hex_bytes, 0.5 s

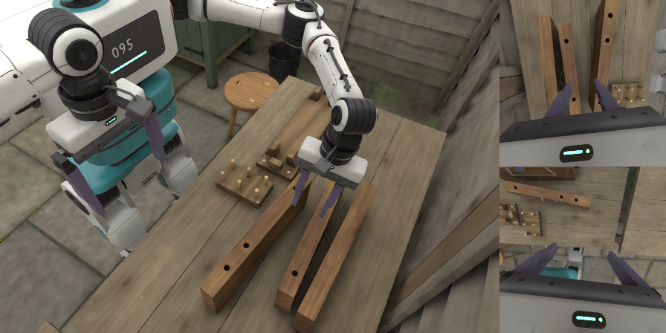R -206 473 348, 0 100 0, -60 0 -80, 128. L 139 661 412, -17 98 -9, -89 -11 43, 56. Base. Camera 1596, 0 78 62, 100 0 0

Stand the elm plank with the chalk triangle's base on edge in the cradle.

8008008008008008000007276BE7D592E64E88A8FD800800800
